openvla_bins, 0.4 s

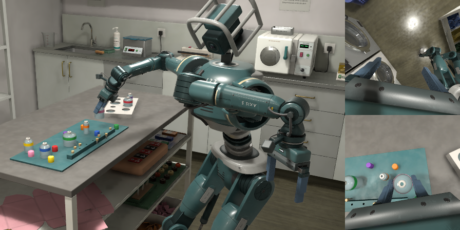R -348 -27 1912, -52 76 40, 26 -31 92, 47. L 292 187 1058, -4 95 32, -39 -31 87, 110. Base. Camera 706, 4 -95 -32

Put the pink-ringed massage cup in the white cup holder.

141 98 196 126 147 134 78 128 128 128 128 128 128 255 128 128 128
